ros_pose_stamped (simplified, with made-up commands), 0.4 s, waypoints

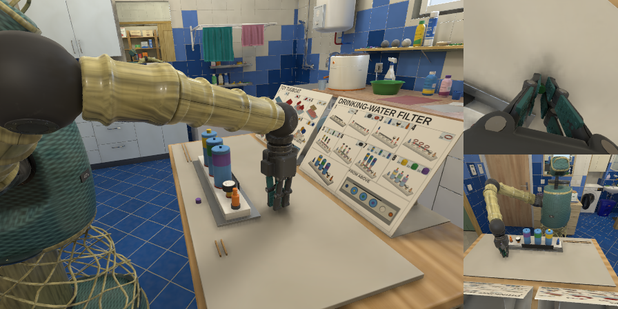R 822 -212 41, 0 1 -100, 43 -90 0, 12. Base. Camera 671 -818 431, 4 93 -37, 100 -6 -5
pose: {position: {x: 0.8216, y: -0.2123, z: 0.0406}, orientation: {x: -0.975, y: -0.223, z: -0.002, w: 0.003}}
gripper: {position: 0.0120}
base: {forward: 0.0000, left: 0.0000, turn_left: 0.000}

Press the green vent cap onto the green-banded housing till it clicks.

pose: {position: {x: 0.8123, y: -0.2020, z: 0.1587}, orientation: {x: -0.975, y: -0.222, z: -0.002, w: -0.001}}
gripper: {position: 0.0069}
